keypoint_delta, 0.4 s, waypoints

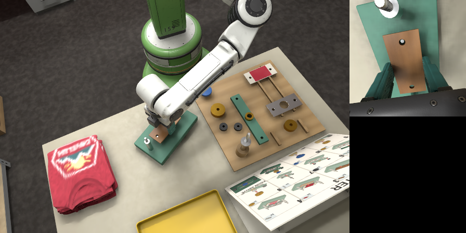R -117 792 368, 0 100 0, 80 0 -60, 53. Base. Camera 1660, -9 89 45, 99 10 0

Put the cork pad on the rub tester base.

R501510500505500496493500506 B500500500
